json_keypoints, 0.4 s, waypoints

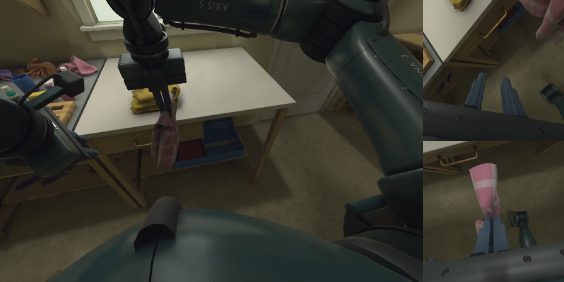R 433 13 991, 7 -1 -100, 1 -100 1, 3. L 368 180 972, 52 1 -86, -74 -51 -45, 26. Base. Head -14 48. Camera 105 -19 1226, 64 -16 -75, -24 -97 0
{"right": {"points": [425.4, 13.2, 1110.8, 433.2, 24.1, 991.0, 433.4, 1.1, 991.1]}, "left": {"points": [305.7, 179.1, 1074.4, 350.6, 168.2, 961.3, 384.5, 191.6, 981.9]}, "base": [0.0, 0.0, 0.000], "head": [-0.241, 0.846]}

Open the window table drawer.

{"right": {"points": [427.0, 7.6, 1110.7, 434.1, 17.4, 990.9, 434.3, -3.1, 990.9]}, "left": {"points": [309.3, 177.3, 1067.4, 355.5, 167.3, 954.7, 389.5, 189.8, 976.1]}, "base": [-1.0, 0.6, 0.000], "head": [-0.234, 0.845]}
